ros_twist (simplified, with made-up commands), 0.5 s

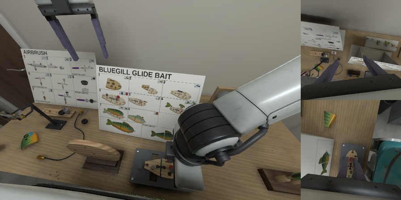R 234 -61 63, 1 0 -100, -100 2 -1, 19. L 500 277 304, 1 -2 -100, 27 -96 2, 99. Base. Head 7 46. Camera 150 10 458, 69 8 -72, 12 -99 0

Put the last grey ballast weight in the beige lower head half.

right_twist: {linear: {x: 0.090, y: -0.126, z: 0.113}, angular: {x: 0.00, y: 0.01, z: -0.42}}
right_gripper: {position: 0.019}
left_twist: {linear: {x: 0.139, y: -0.079, z: -0.107}, angular: {x: -0.11, y: -0.01, z: 1.03}}
left_gripper: {position: 0.038}
cmd_vel: {linear: {x: 0.000, y: 0.000}, angular: {z: 0.000}}
head: {pan: 0.00, tilt: 0.00}
